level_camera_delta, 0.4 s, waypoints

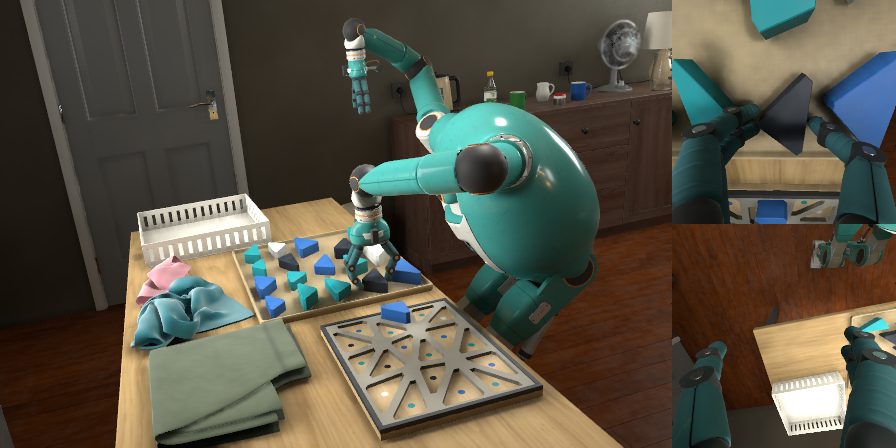R 54 267 1913, 0 100 0, 16 0 -99, 126, tips 0 -75 146, 12 74 147, -12 74 147. L 37 569 1238, 0 100 0, 97 0 25, 54, tips 0 36 145, 12 -35 147, -12 -35 147. Base. Camera 1361, -3 33 94, 100 9 0

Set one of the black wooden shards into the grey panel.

R500500500i500500500m500500500 L500500500500500500489t500495500i500505500m500505500 B500500500
